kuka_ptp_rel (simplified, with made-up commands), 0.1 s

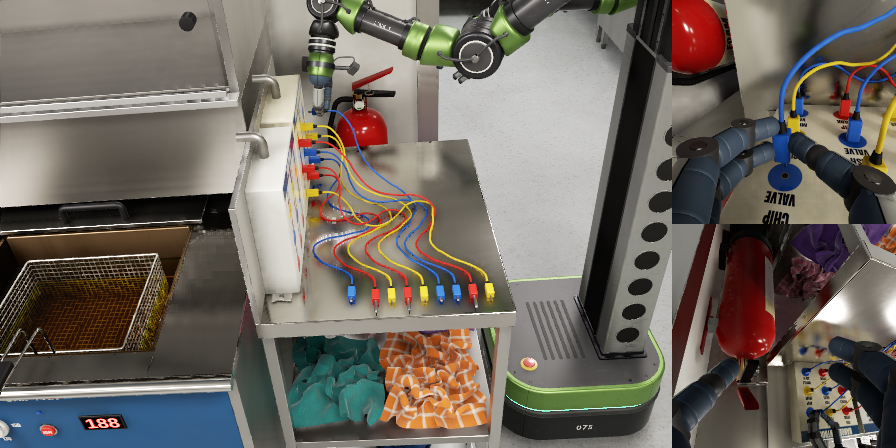R joints -8 -47 142 -37 -50 -79, 346 -209 142, 62 29 -73, -42 91 0, 71, tips 0 -45 145, 12 44 147, -12 44 147. L joints -21 40 69 -32 -107 -85, 682 30 181, 11 -19 -98, 15 97 -17, 6, tips 0 11 144, 12 -12 146, -12 -13 147. Torso joints 757. Base. Camera 580 1410 878, 6 -80 -60, -100 0 -9

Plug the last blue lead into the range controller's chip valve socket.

R: GRIP(71.9)
L: PTP_REL {A1 0.09, A2 0.67, A3 -1.25, A4 0.09, A5 0.55, A6 0.24}
L: GRIP(0.0)
